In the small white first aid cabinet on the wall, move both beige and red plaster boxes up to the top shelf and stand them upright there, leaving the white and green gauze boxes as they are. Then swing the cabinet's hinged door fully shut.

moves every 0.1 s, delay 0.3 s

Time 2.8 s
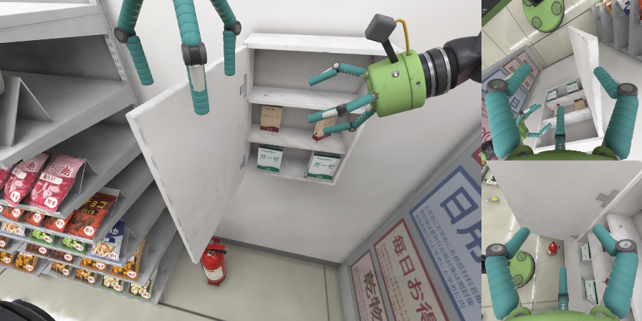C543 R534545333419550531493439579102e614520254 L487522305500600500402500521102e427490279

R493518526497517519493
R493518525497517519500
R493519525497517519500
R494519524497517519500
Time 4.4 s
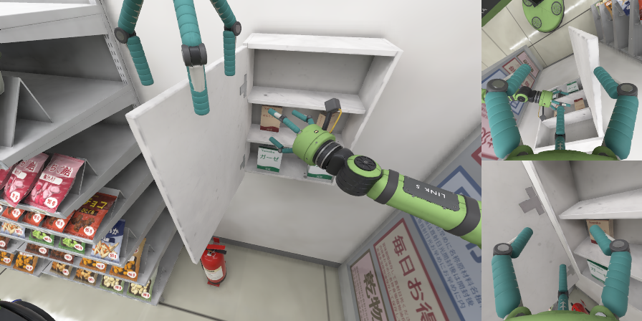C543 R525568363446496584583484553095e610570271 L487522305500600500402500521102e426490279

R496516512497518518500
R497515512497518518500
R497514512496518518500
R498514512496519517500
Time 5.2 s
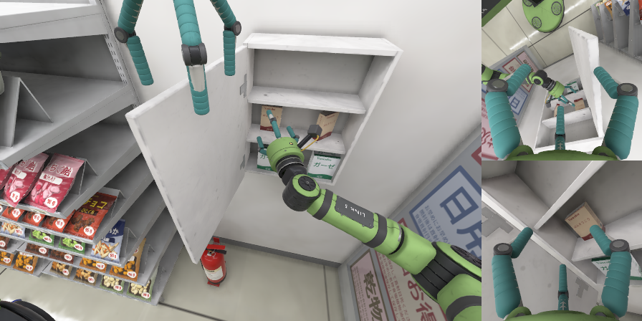C543 R523578371487490599596523515095e589593278 L487522305500600500402500521102e426490279

R500516517495517516500
R502513522496513512500
R504509526
R505504523
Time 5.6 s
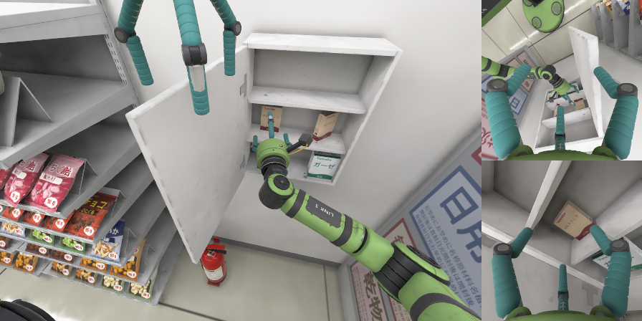C543 R523583375508495600591541495095e575599280 L487522305500600500402500521102e427490279

R504501516
R502500508
hold
hold
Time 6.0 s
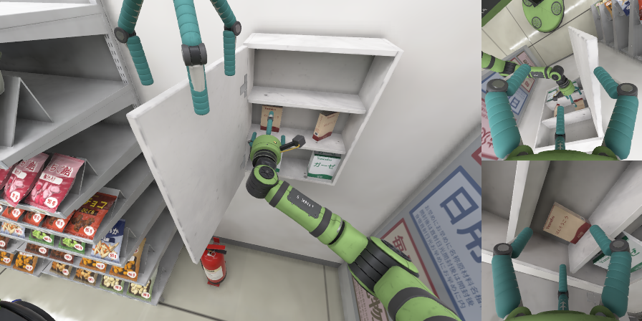C543 R524586383519500598585550483095e566599283 L487522305500600500402500521102e427490279

hold
hold
hold
R501500502
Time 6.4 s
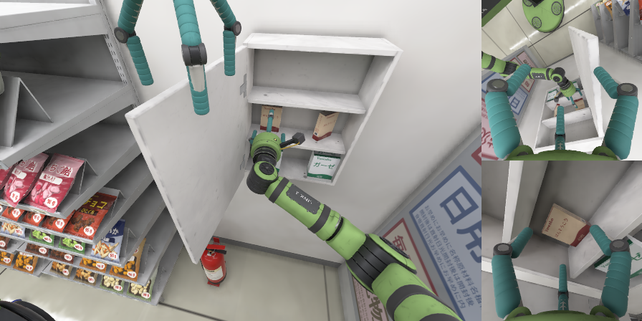C543 R524586385519500598585550483095e565598284 L487522305500600500402500521102e426490279

R502500510
R504500519500498500500
R505500528500497500500
R506500532500496500500
R506500531
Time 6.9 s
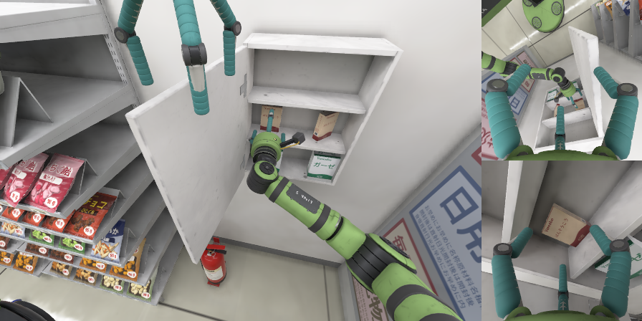C543 R524586385519500598585550483095e565598284 L487522305500600500402500521102e426490279

R505500527
R504499524
R503499521
R503500518
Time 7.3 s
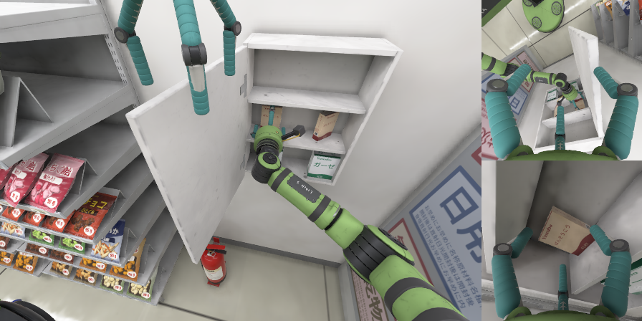C543 R526586395516500599585550486095e564594287 L487522305500600500402500521102e427490279

R502501515
hold
R501500505
hold
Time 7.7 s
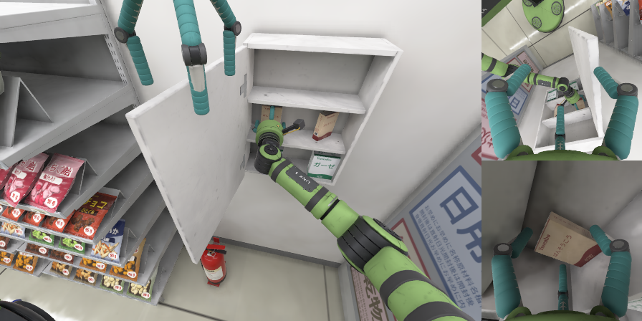C543 R527586402516500599586550487095e560590290 L487522305500600500402500521102e427490279

hold
hold
R500500500500500500483
hold
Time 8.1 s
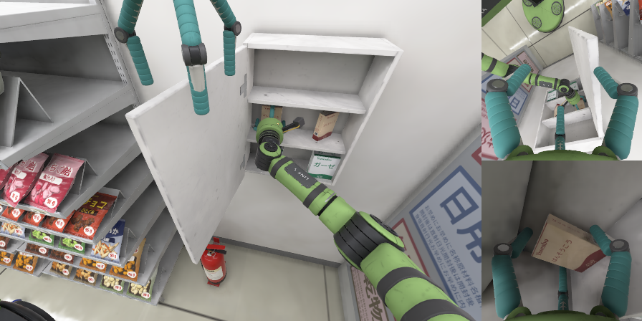C543 R527586404516500599586550487095e559589291 L487522305500600500402500521102e426490279

hold
R500500500
hold
hold
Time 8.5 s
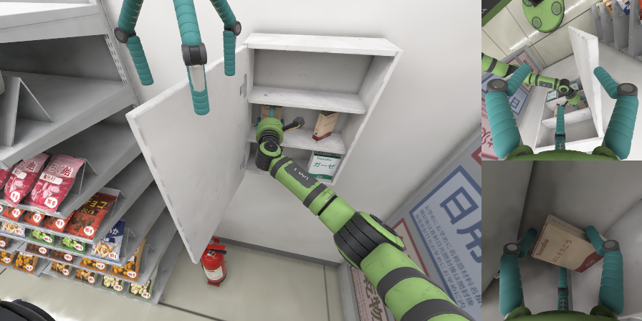C543 R527586404516500599586550487083e559589291 L487522305500600500402500521102e427490279

R500500500500500500495
R500500500
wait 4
R499497495
R498495489
R496496478
R495498468
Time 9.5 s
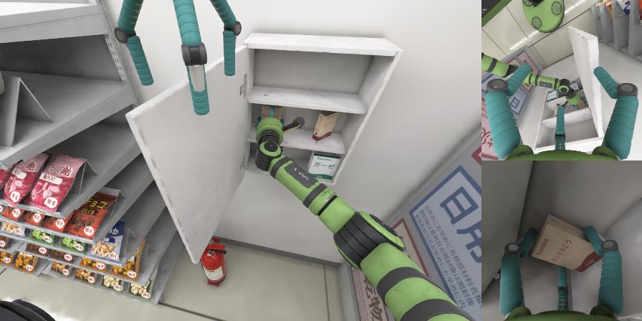C543 R527586404516500599586550487082e559589291 L487522305500600500402500521102e427490279

R493499458
R491498451e521519484
R490496448
R491492448
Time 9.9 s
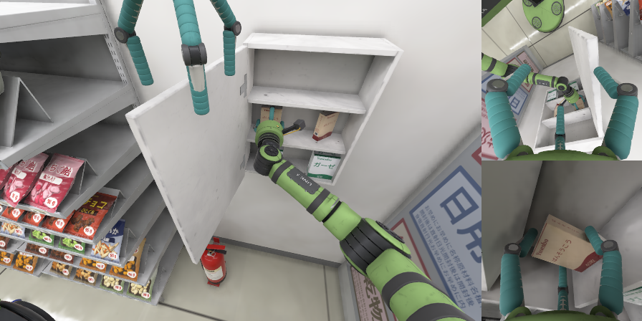C543 R526585397515500599585550487082e562591289 L487522305500600500402500521102e427490279

R493478455
R495462465
R498447479
R500438490
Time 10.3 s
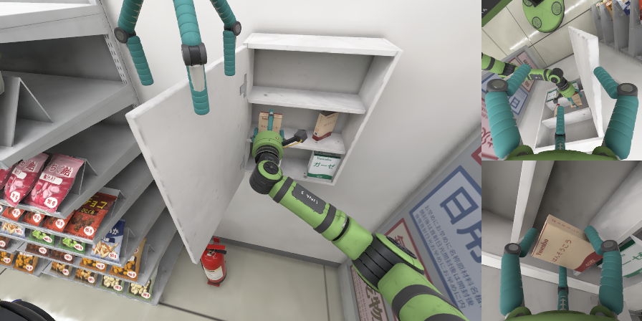C543 R523583381515500599586550487082e568597284 L487522305500600500402500521102e426490279

R502435498
R502436502
R503444506
R503453509
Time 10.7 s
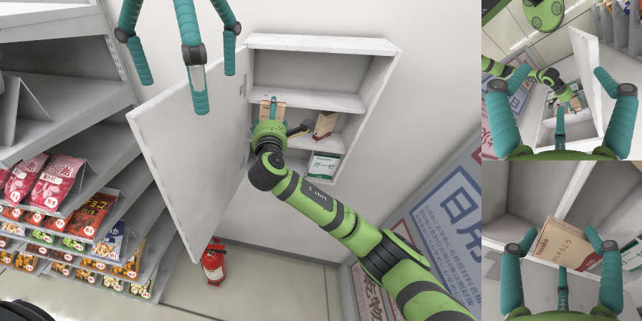C543 R523567374516500599586550486082e570595285 L487522305500600500402500521102e426490279

R503470508
hold
R501494503
hold
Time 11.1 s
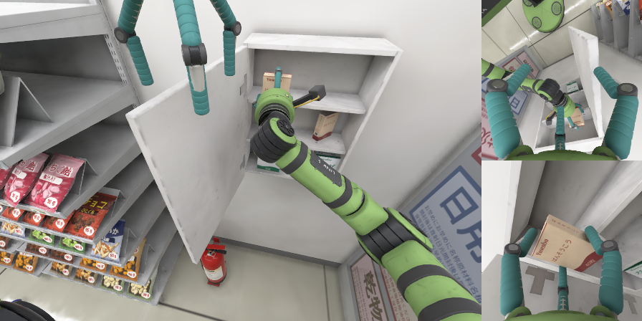C543 R523550376516500599586550486082e569585291 L487522305500600500402500521102e427490279

hold
hold
R502500514
R504500527
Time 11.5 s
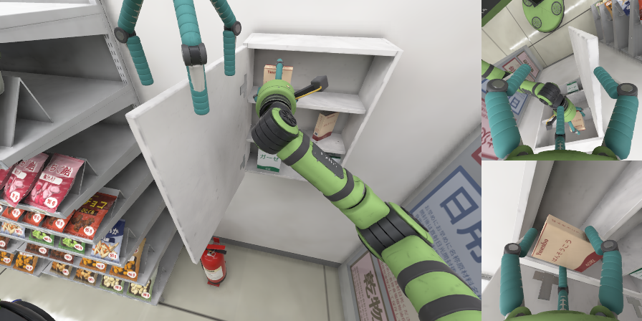C543 R524547377516500599586550487082e568583292 L487522305500600500402500521102e426490279

R506501536
R506502536
R505503528
R503505519
R502504510
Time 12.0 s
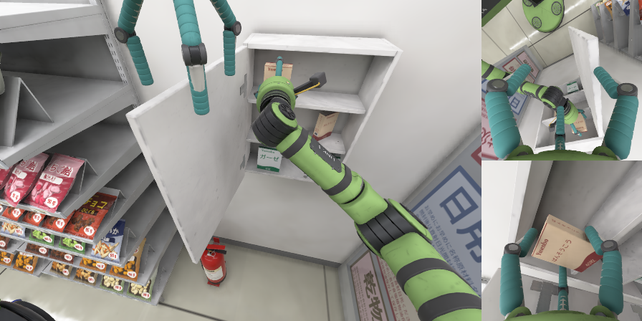C543 R525547384516500599586550486082e567581293 L487522305500600500402500521102e427490279

R501502504500500500512
hold
R500500501
hold
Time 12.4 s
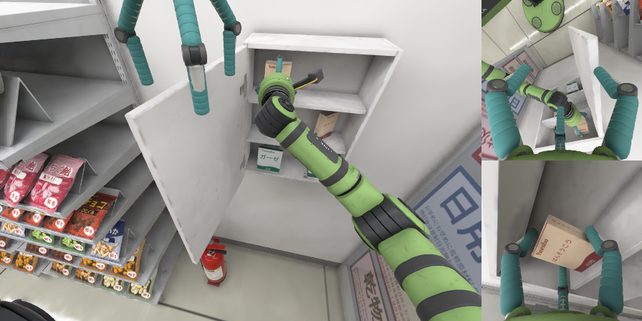C543 R526549391516500599586550486082e565579294 L487522305500600500402500521102e427490279

hold
hold
hold
R498500488
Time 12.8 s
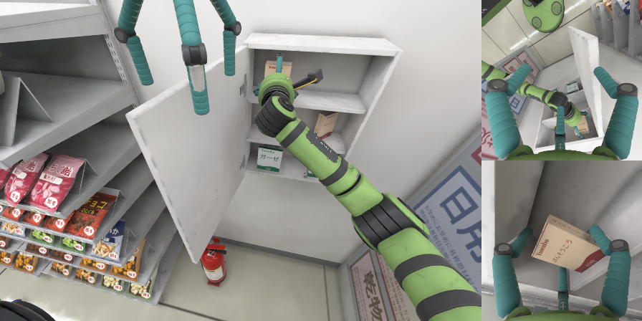C543 R526549392516500599586550486094e565579294 L487522305500600500402500521102e427490279

R496501476
R496503463
R499507457
R506513462502505503500
